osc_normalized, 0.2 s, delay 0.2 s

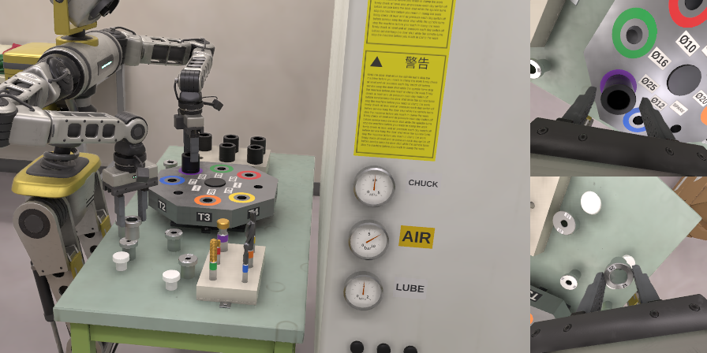R 264 -316 135, 0 0 -100, -68 -73 0, 42. L 304 134 137, 1 0 -100, 44 -90 0, 68. Base. Camera 668 -1637 767, -8 93 -36, 99 10 5

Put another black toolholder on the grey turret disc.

[0.096, 0.267, 0.078, 0.000, 0.000, 0.000, 0.41, 0.050, 0.156, 0.042, 0.000, 0.000, 0.000, -0.24, 0.000, 0.000, 0.000]
